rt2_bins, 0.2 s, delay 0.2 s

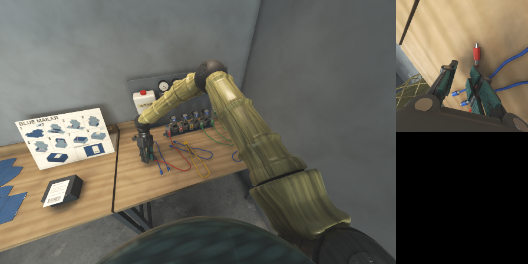R 701 126 49, -42 12 -90, 59 -72 -36, 30. Base. Head -17 44. Camera 130 -24 759, 69 -21 -69, -29 -96 0

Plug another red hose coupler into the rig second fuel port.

0 136 130 129 125 93 138 188 128 128 128 128 128
